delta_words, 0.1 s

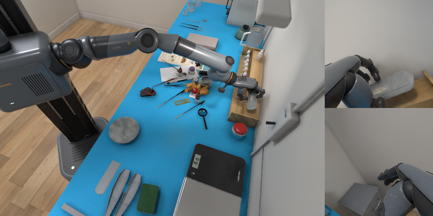R -548 495 47, 85 52 -9, -14 5 -99, 96, tips 17 -13 122, 29 106 123, 6 107 125, -18 107 121. L 434 679 553, 50 83 -25, -84 54 9, 19, tips 17 -22 107, 26 -71 109, 6 -44 68, -13 -41 60. Camera 774, 0 81 59, 100 0 0

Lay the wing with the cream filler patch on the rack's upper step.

R right 0t500500500i500500500m500500500r500500500 L down 3 ccw 1 close 4t500497499i500502500m500500499r500499499
